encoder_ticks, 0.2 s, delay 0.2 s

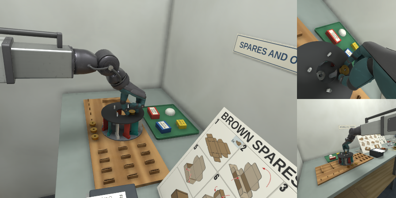R joints 3 86 115 4 -50 -8, 750 -17 958, -1 -2 -100, 100 4 -1, 9, tips 14 29 122, 15 70 123, 6 35 85, -8 31 77, -18 32 69. Torso joints 705. Base. Camera 439 -605 1335, 49 76 -43, 86 -50 9
2085,3022,115,2089,1484,1962,9,14,29,122,15,70,123,6,35,85,-8,31,77,-18,32,69,705,0,0,2048

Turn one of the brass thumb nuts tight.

2162,3027,179,2439,1242,1252,7,16,29,122,15,67,123,6,36,86,-9,32,78,-18,32,71,705,0,0,2048
